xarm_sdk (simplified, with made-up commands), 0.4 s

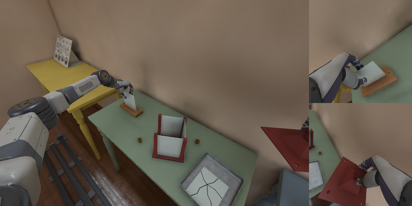R 513 -309 1102, 7 1 -100, 98 20 7, 24, tips 13 33 126, 24 73 128, 4 71 129, -10 40 66, -22 39 59. L 720 444 917, 17 -7 -98, -92 33 -19, 30, tips 15 -25 125, 23 -69 125, 6 -70 125, -10 -40 66, -21 -39 59. Base. Camera 130 31 1407, 73 28 -62, 36 -93 0
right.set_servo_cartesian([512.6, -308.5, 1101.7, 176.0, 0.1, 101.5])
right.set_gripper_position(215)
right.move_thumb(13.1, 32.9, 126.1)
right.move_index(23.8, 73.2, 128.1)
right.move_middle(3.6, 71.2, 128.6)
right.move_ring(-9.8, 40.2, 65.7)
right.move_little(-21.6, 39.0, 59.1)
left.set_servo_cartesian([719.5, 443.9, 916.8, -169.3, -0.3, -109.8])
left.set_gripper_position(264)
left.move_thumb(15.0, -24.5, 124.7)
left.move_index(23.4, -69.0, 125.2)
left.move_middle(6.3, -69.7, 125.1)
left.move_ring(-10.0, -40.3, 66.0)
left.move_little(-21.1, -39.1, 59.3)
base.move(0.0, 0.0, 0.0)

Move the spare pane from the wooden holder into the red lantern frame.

right.set_servo_cartesian([512.4, -308.6, 1103.3, 175.9, 0.1, 101.5])
right.set_gripper_position(84)
right.move_thumb(16.4, 69.5, 111.4)
right.move_index(21.9, 54.8, 124.5)
right.move_middle(3.9, 54.4, 123.3)
right.move_ring(-9.9, 39.7, 65.1)
right.move_little(-21.0, 39.3, 59.2)
left.set_servo_cartesian([719.6, 443.8, 916.9, -169.3, -0.2, -109.8])
left.set_gripper_position(174)
left.move_thumb(15.0, -30.5, 124.7)
left.move_index(23.4, -65.0, 125.2)
left.move_middle(6.3, -64.7, 125.1)
left.move_ring(-10.1, -40.2, 66.1)
left.move_little(-20.9, -39.2, 58.6)
base.move(0.0, 0.2, 0.0)
